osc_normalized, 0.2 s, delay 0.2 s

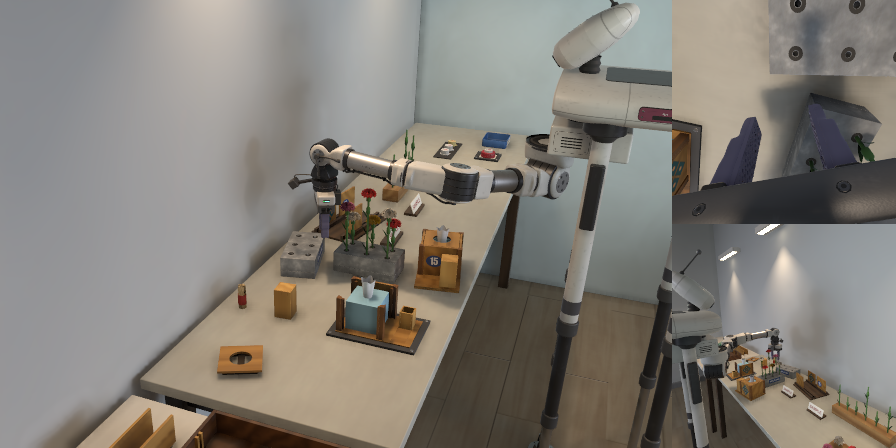R 792 289 950, 0 0 -100, 46 -89 0, 45. Base. Camera 135 1923 1742, 33 -86 -40, -93 -36 2

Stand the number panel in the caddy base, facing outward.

[0.132, -0.301, -0.001, 0.003, -0.007, 0.181, 0.18, 0.000, 0.000, 0.000]
